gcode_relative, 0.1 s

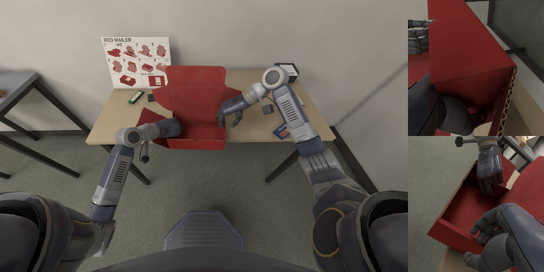R 484 -102 852, -3 2 -100, 6 100 2, 26, tips 15 27 125, 21 73 127, 4 64 124, -13 66 121, -27 69 109. L 526 135 790, 80 1 -60, 0 100 1, 3, tips 16 -36 124, 25 -55 125, 6 -53 124, -10 -43 56, -22 -42 51. Base. Head 0 55. Camera 101 0 1318, 57 0 -82, 0 -100 0

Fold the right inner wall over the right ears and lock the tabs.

T1 G91 G1 X0.0 Y0.0 Z0.0 A0.0 B0.0 C0.0 S31.1
T1 M100 (index) 0.0 -3.2 -1.0
T1 M100 (middle) 0.7 1.4 0.6
T2 G91 G1 X-4.2 Y1.5 Z18.6 A-0.2 B1.2 C-0.2 S26.2
T2 M100 (thumb) -0.5 7.1 -0.5
T2 M100 (index) 0.1 -6.2 -0.1
T2 M100 (middle) 0.0 -7.0 0.4
T2 M100 (ring) 0.0 0.6 1.6
T2 M100 (little) -0.2 0.5 1.5
